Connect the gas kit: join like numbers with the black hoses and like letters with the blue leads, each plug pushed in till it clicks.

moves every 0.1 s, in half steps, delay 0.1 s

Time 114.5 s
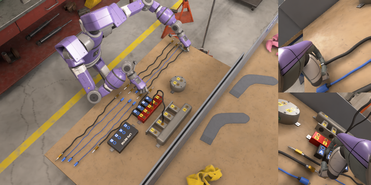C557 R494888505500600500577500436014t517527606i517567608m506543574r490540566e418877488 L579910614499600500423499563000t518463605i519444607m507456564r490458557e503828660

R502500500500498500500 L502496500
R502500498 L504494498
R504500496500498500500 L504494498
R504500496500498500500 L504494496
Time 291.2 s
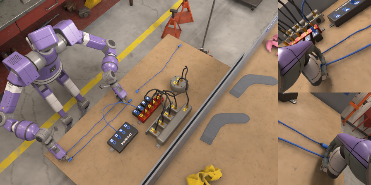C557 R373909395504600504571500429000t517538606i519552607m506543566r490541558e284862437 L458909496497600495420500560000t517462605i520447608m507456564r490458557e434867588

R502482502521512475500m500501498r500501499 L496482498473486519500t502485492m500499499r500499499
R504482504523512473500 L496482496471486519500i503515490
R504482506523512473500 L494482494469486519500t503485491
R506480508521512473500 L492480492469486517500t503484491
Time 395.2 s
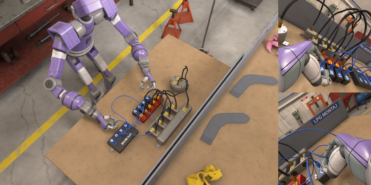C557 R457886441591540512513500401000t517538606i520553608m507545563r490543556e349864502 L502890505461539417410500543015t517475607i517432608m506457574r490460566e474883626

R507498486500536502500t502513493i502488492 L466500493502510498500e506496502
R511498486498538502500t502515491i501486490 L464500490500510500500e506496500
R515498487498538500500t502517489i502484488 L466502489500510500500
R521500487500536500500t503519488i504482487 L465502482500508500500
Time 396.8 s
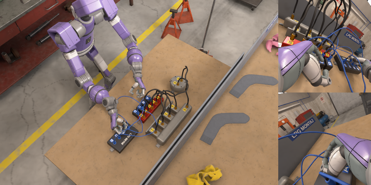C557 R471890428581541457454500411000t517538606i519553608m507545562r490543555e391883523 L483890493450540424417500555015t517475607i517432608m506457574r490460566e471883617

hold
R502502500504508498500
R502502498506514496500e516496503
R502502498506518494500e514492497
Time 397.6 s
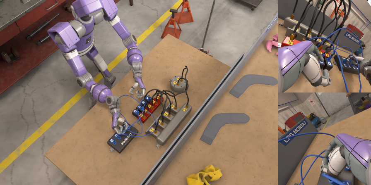C557 R471890428575540447440507421000t517538606i519553608m507545562r490543555e396881523 L483890493450540424417500555015t517475607i517432608m506457574r490460566e471882617

R500500498506516494500e516488495
R500502498
R500500498500504500500 L500500500
hold
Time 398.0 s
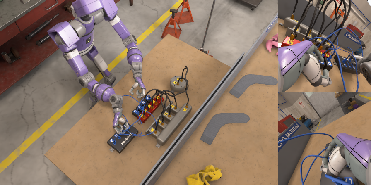C557 R471890427570540440431513428000t517538606i519553608m507545562r490543555e399879522 L483890493450540424417500555015t517475607i517432608m506457574r490460566e471882617

hold
hold
R498504498504500496500
R496510498506502494500
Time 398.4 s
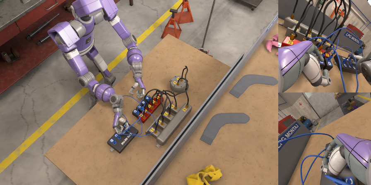C557 R471890427569540440431513429000t517538606i519553608m507545562r490543555e399879522 L483890493450540424417500555015t517475607i517432608m506457574r490460566e471882617

R496512500
R498512500
R500508500
R500506500
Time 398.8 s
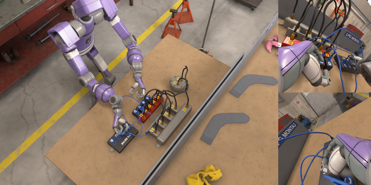C557 R471892427570540440430516430000t517538606i519553608m507545562r490543555e399879522 L483890493450540424417500555015t517475607i517432608m506457574r490460566e471882617

R494502506
R485498511e478512499
R481498515t502513493i503488492m500500501r500500501e470512497
R483502513t502515491i503486490e474510497
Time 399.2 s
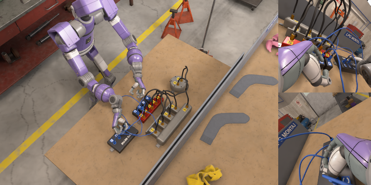C557 R469892428570540440431516430000t517538606i519553608m507545562r490543555e397880522 L483890493449540424417500555015t517475607i517432608m506457574r490460566e471882617

R494508508t503517490i504484489e488504499
R500512502t503519488i504482486e498502500
R502510500t504521487i505480485
Rt504522486i505479484
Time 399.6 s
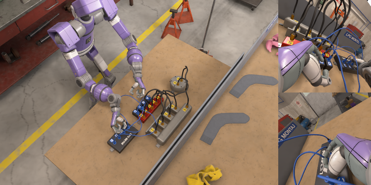C557 R468892429570539440431516430000t517538605i519553608m507545563r490543556e394881522 L483890493450540424417500555015t517475607i517432608m506457574r490460566e471882617

hold
hold
hold
R498520502
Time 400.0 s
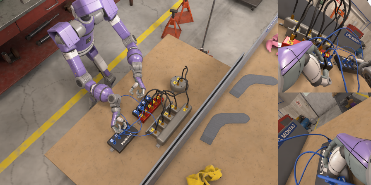C557 R468892429570539440431516430000t517538605i519553608m507545563r490543556e394881522 L483890493450540424417500555015t517475607i517432608m506457574r490460566e471882617

R496530504
R494536506
R496542506
R498542504
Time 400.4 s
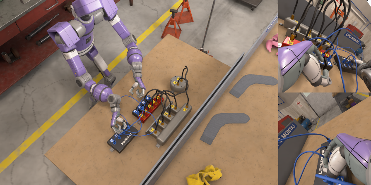C557 R467894430570538440431516430000t517538605i519552608m507545563r490543556e394881522 L483890494450540424417500555015t517475607i517432608m506457574r490460566e471882617

R498534502
R498518502
R500504500
R502502500
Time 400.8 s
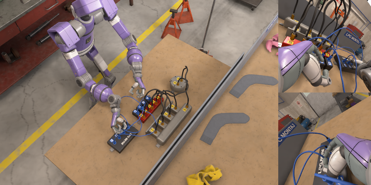C557 R467894429570539440431516430000t517538605i519552608m507545563r490543556e394881522 L483891494449540424417500555015t517475607i517432608m506457574r490460566e471882617

hold
hold
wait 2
R500502500500500502500
R500502500498500504500t503516491i503486489m500499503r500499502 L500500500
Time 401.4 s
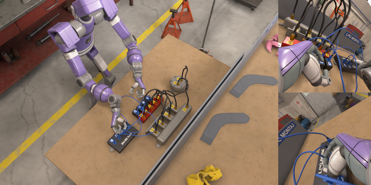C557 R468894429570539440431516430000t517538606i519553608m507545563r490543556e394881522 L483890493450540424417500555015t517475607i517432608m506457574r490460566e471882617

R500502502494500508500t501504497i500499496m500498507r500499505
R500502502489500512500t501494500i499508499m499499507r500497509
R498500502487500511500t501493501i499510500m499498506 L500498502
R494498504490502510500t501492502i499509500m500500502r500499505 L500498504
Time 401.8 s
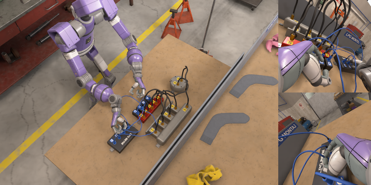C557 R468894429568540438430509429000t517538605i519555607m507543568r490542561e395881522 L483890493450540424417500555015t517475607i517432608m506457574r490460566e471882617

R487494511492500508500t500496501i499505500m500500502r500500502 L500496508
R481490519496500506500i500501500m500500502 L499494514
R473486525498500502500t499500500i500499500m500500504e466516507 L499492520
R469482527t499496500i499503500m500500502 L499492524
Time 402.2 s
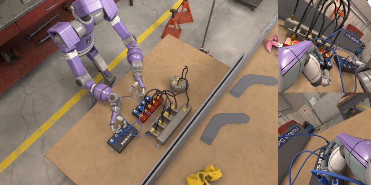C557 R465893432565541436429501429008t518531606i518564607m506543572r490540566e392883524 L483889495450540424417500555015t517475607i517432608m506457574r490460566e472883618

R465474522500494502500m500501502 L499486532502502498500
R463464518500490502500 L498482540504502496500
R459456514502486502500i500501500 L498478546506500496500
R458456510502482502500 L498476548506500496500
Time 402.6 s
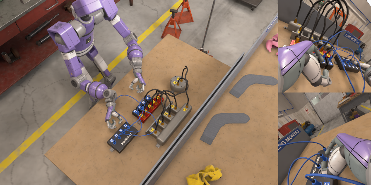C557 R457887437567541438432500427013t517527606i517567607m506544574r490540566e382887525 L482886502450542425417501556015t517475607i517432608m506457574r490460566e473884624

R456462502502476504500 L500476544506498496500
R458474498502470504500e413484468 L500482538
R458480494502466504500 L503484530504498498500
R456484492502464504500 L503486526506498496500
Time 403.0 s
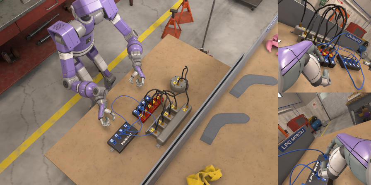C557 R449879438575544451445499416014t517527606i517567607m506544575r490540566e367885521 L482882512452546426416500554015t517475607i517432608m506457574r490460566e474884632

R458484490502464506500 L503486524506498496500e511492519
R458486490504464506500 L503486526504498498500e511492519
R462488492504466504500 L503488524504496498500e507496518
R464488492502468504500 L503490522504496498500
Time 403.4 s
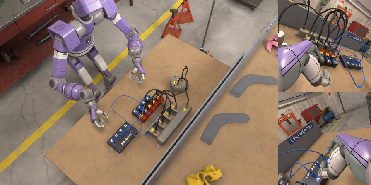C557 R440876437584548473469499405014t517527606i517567607m506544575r490540566e347876513 L483878517454550427415500553015t517475607i517432608m506457574r490460566e476883636

R472490495502476502500 L503490516502498498500
R482494497502484502500 L502494510502500498500
hold
R498498498
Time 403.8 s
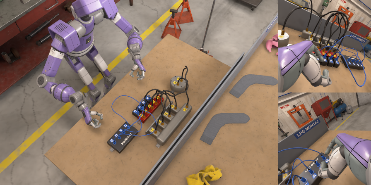C557 R434874437586550489488500401014t517527606i517567607m506544575r490540566e334863508 L484877521457553427414500551015t517475607i517432608m506457574r490460566e477882638

L500500500
hold
hold
hold
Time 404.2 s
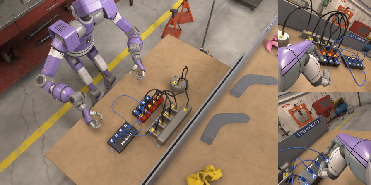C557 R434874437586550490488500401014t517527606i517567607m506544575r490540566e334863508 L484877521456553427414500551015t517475607i517432608m506457574r490460566e477882638

hold
hold
hold
hold
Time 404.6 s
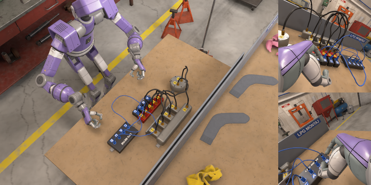C557 R434874437586550490488500401014t517527606i517567607m506544575r490540566e334863508 L484876521456553427414500551015t517475607i517432608m506457574r490460566e477882638

hold
hold
hold
hold
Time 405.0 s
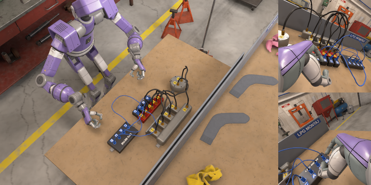C557 R434874437586550490488500401014t517527606i517567607m506544575r490540566e334863508 L484877521456553427414500551015t517475607i517432608m506457574r490460566e477882638

done
